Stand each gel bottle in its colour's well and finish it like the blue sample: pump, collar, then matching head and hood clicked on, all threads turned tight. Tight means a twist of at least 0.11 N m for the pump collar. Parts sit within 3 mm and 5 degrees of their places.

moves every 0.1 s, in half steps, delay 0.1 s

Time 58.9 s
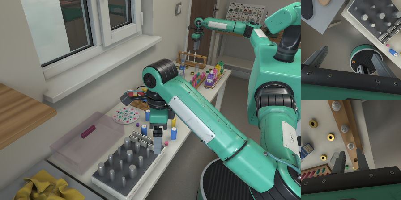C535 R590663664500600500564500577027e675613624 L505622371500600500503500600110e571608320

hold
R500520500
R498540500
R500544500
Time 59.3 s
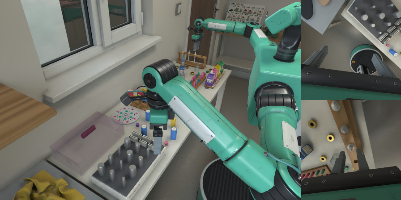C535 R589668664500600500564500577027e674614624 L505622371500600500503500600110e571608320

R502536500
R502520498
hold
hold
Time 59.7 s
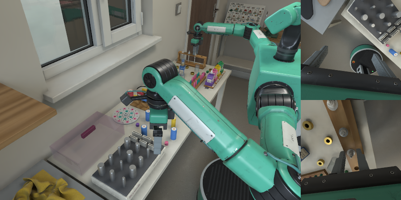C535 R589673664500600500564500577027e674615624 L505622371500600500503500600110e571608320

R502498500500500500481
hold
hold
hold
hold
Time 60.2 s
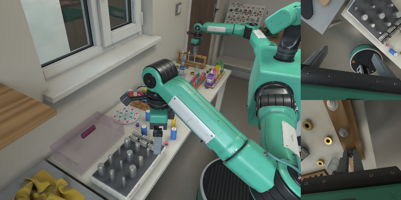C535 R589673664500600500564500577011e674615624 L505622371500600500503500600110e571608320

hold
R502474500
R502448500
R502426498
R503410495
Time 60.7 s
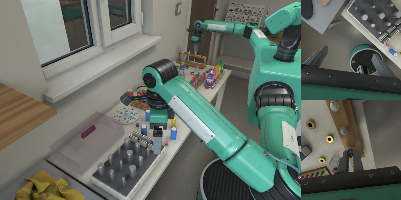C535 R589664664500600500564500577011e674614624 L505622371500600500503500600110e571608320

R508404488
R511410475e503478497
R521440448
R531476421
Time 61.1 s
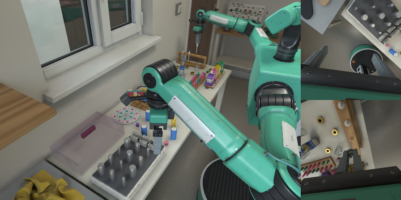C535 R591646658500600500564500577011e677611624 L505622371500600500503500600110e571608320

R536498408
R536502406
R536502406
R537500403
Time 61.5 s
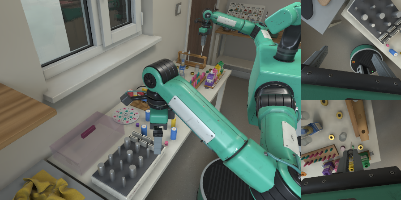C535 R598646641500600501564500577011e685615622 L505622371500600500503500600110e571608320

R537500401
R535502404
R536504406
R536506406
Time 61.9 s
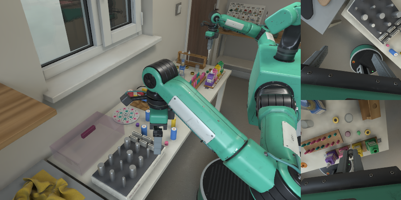C535 R606646618499600501564500577011e696620619 L505622371500600500503500600110e571608320

R533506412
R528508424
R521512442498500498500
R517514457
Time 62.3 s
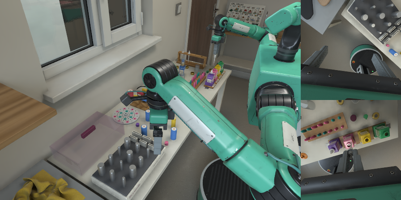C535 R612648602500600501564499577011e699622618 L505622371500600500503500600110e571608320

R509508477
R505502493
hold
hold
R502520500
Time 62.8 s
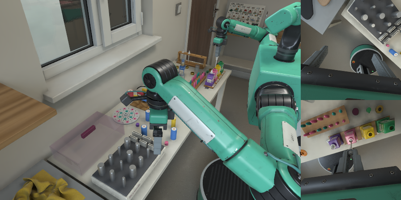C535 R613649599500600500564500577011e700622618 L505622371500600500503500600110e571608320

R502542498
R502560500
R500568500e515514493
R502566500e511514493
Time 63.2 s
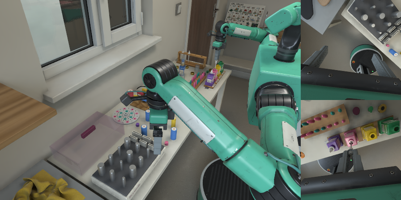C535 R613659599500600500564500577011e703624616 L505622371500600500503500600110e571608320

R502556500
R502542500
R502530500
R500514500
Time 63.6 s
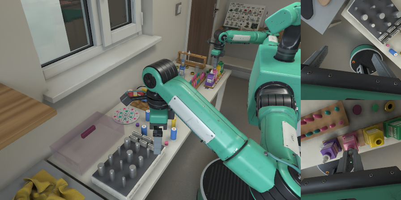C535 R613670599500600500564500577011e704625616 L505622371500600500503500600110e571608320

hold
hold
R502500500500500500513
hold
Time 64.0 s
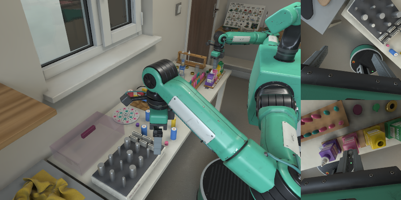C535 R613671599500600500564500577013e704625616 L505622371500600500503500600110e571608320

R502500500
hold
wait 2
R502474500
R499448506
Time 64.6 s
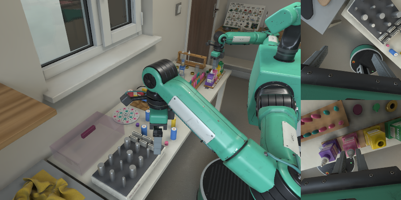C535 R613671599500600500564500577024e704625616 L505622371500600500503500600110e571608320

R488436527500502500500
R475440551500504500503
R464462574500504500500
R457490590500504500500
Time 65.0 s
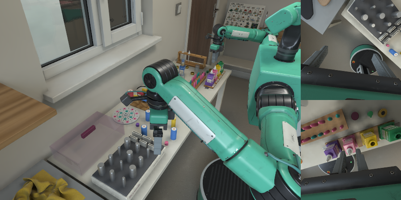C535 R609659607500600500566500575027e699622618 L505622371500600500503500600110e571608320

R454504595500504502500
R455508597500506502500
R455510597502506500500
R455508597502504500500
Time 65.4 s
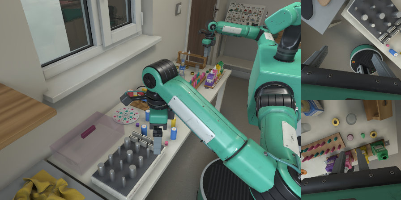C535 R599660627500600499568501573027e690618621 L505622371500600500503500600110e571608320

R454508595502504502500e445474511
R455508597502506502500
R457504598502506502500
R457508598502506502500
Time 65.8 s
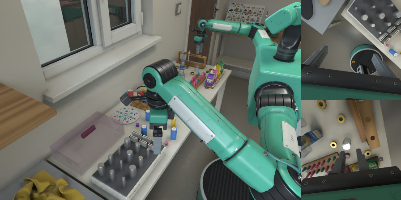C535 R589661648500600499571501570027e677613624 L505622371500600500503500600110e571608320

R459506591
R464504582504504499500
R470504564
R480504546502502502500
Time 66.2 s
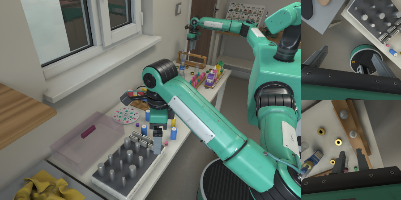C535 R580663667500600499573500568027e662610625 L505622371500600500503500600110e571608320

R492500527
hold
hold
hold
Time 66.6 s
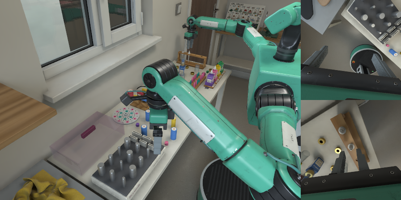C535 R578664671500600500574500568027e660610625 L505622371500600500503500600110e571608320

R502520498
R503542497
R503546497
R502536498
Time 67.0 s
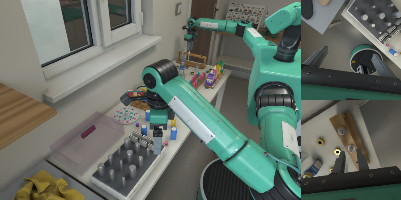C535 R578670671500600500574500568027e660612625 L505622371500600500503500600110e571608320

R502518500
R502506500
hold
R502496498500500500481
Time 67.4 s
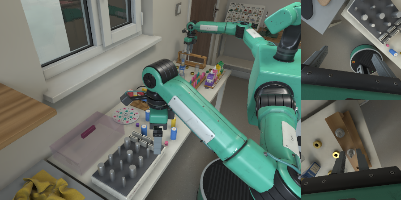C535 R578674671500600500574500568027e660613625 L505622371500600500503500600110e571608320

hold
hold
R502498500
hold
hold
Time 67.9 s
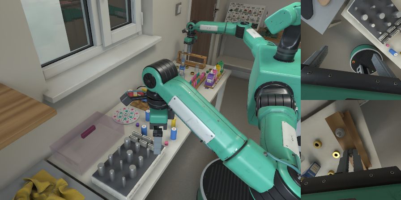C535 R578673671500600500574500568011e660613625 L505622371500600500503500600110e571608320

R502474500e494486499
R502446500
R503420497
R507406494
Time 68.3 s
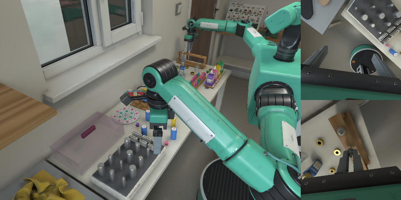C535 R578663671500600500574500568011e660610625 L505622371500600500503500600110e571608320

R511398487500498500500
R522402479500496500500
R538428459500494500500
R551458437500494500500
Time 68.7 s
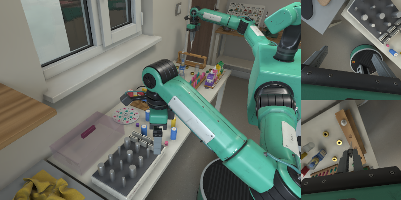C535 R582644666499600500572500570011e665606624 L505622371500600500503500600110e571608320

R561486424500494498500
R566506419498494498500
R566514419498492500500
R565514417498492500500
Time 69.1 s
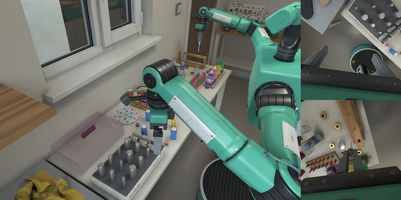C535 R596643649500600501568500573011e683613623 L505622371500600500503500600110e571608320

R565514417498494498500
R565516415498494498500
R565516415498492500500
R565514417498492500500e556538475
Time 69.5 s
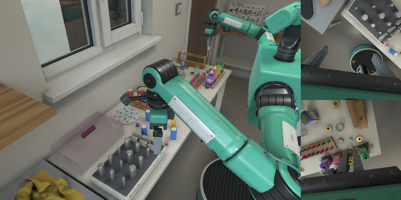C535 R610646632499600501565500576011e698621619 L505622371500600500503500600110e571608320

R560514423498494498500e546540477
R552512431498494498500
R541510445
R532508460498496498500
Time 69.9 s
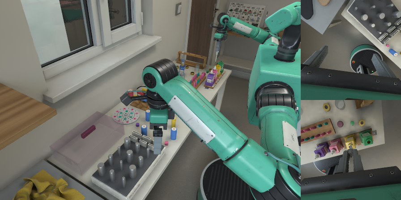C535 R621648618500600501562500579011e707629614 L505622371500600500503500600110e571608320

R519504477
hold
hold
hold
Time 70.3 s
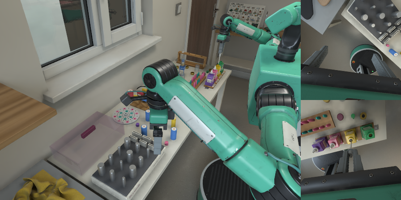C535 R623649615500600500561500579011e709630613 L505622371500600500503500600110e571608320

R502520498
R502542498
R502558498
R500568500
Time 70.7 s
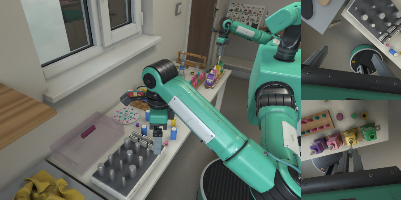C535 R623657615500600500561500579011e711631611 L505622371500600500503500600110e571608320

R502566500500500502500e516514488
R502558500
R502542500
R502528500
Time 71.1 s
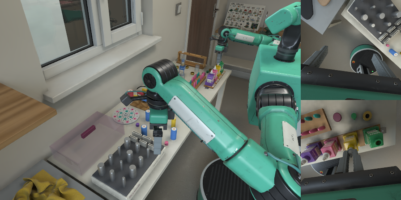C535 R623669615500600500561500579011e714633610 L505622371500600500503500600110e571608320

R502514498
hold
hold
R502502500500500500513
hold
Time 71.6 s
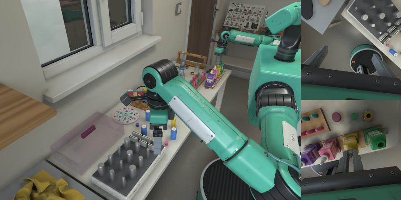C535 R623671615500600500561500579011e715633609 L505622371500600500503500600110e571608320

hold
hold
hold
hold
R500474500
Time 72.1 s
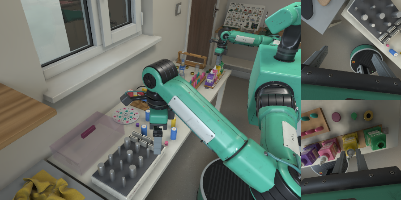C535 R623672615500600500561500579024e715633609 L505622371500600500503500600110e571608320

R497452503
R484440518500504500500
R467438536500506500503
R451460554500506500500
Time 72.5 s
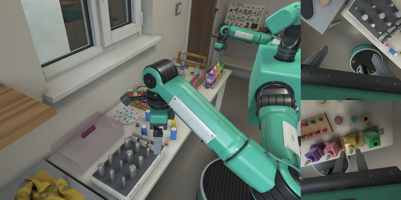C535 R619660619500600500563500578027e709629613 L505622371500600500503500600110e571608320

R440486569500508500500
R435502574500510500500
R435508573502510500500
R435508573502508500500
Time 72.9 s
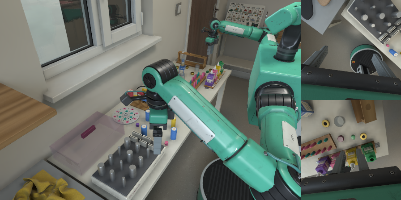C535 R605659634500600499568500574027e696621619 L505622371500600500503500600110e571608320

R435508574502508502500
R435508574502510502500e426466517
R435508574502510502500e420464516
R435504576502508502500e418462511
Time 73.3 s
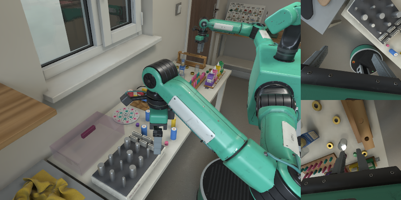C535 R590661650500600500572500569027e680613623 L505622371500600500503500600110e571608320

R436506578502508500500e410470508
R436502578502510502500e405476505
R435506576502510502500
R442504571502508502500
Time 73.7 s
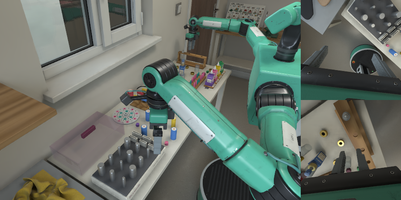C535 R576663667500600499577500564027e660608625 L505622371500600500503500600110e571608320

R450502561502506502500
R462502550502506502500
R472500537
R486500520502502500500
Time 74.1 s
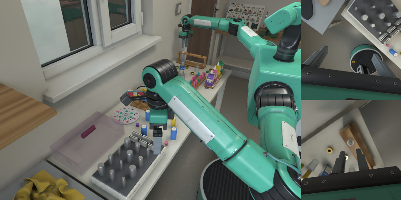C535 R566664677500600499579501561027e643607623 L505622371500600500503500600110e571608320

R497500505
hold
hold
R504520499
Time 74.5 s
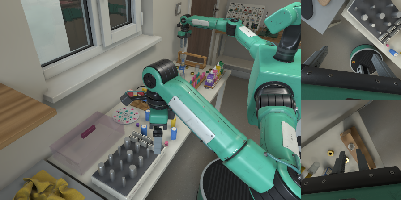C535 R566664678500600500579500561027e642607623 L505622371500600500503500600110e571608320

R504542499
R504546499
R504536499
R502518500
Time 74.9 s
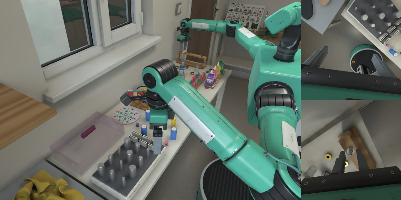C535 R566673678500600500579500561027e642611623 L505622371500600500503500600110e571608320

R502504498
hold
R502496500500500500481
hold
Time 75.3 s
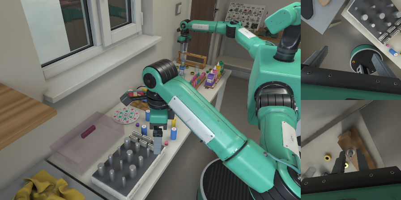C535 R566674678500600500579500561019e642611623 L505622371500600500503500600110e571608320

hold
hold
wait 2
R502474498500500500506
R503448497
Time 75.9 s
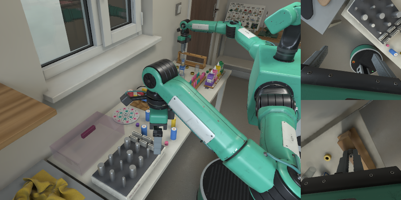C535 R566672678500600500579500561011e642610623 L505622371500600500503500600110e571608320

R506422499e497468495
R506406499e496460491
R511398493500498500500
R520402487500496500500
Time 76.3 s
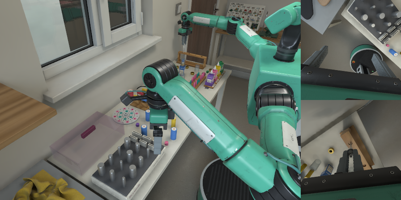C535 R567653678500600500579500561011e643603622 L505622371500600500503500600110e571608320

R545434471500492500500
R567470454500488500500
R582496444498488500500
R585506439498488500500
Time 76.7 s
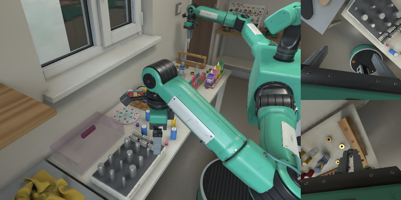C535 R580644669500600501574500567011e661603624 L505622371500600500503500600110e571608320

R584510438498488498500
R584508438498488498500
R584508438498488498500
R586508437498488500500
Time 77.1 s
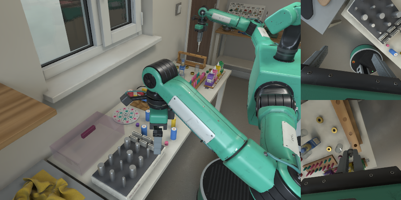C535 R598645656500600501568499573011e683612623 L505622371500600500503500600110e571608320

R584510438498486500500
R584510438498486498500
R582508438498488498500
R582508438498488500500e565562469
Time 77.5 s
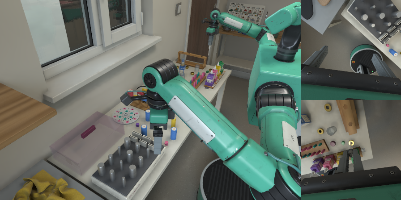C535 R616646643500600501561500579011e700623618 L505622371500600500503500600110e571608320

R575510442498488500500e558558468
R566510448498490498500e554540469
R557508460500492498500e543522474
R540502470500494498500e534510480
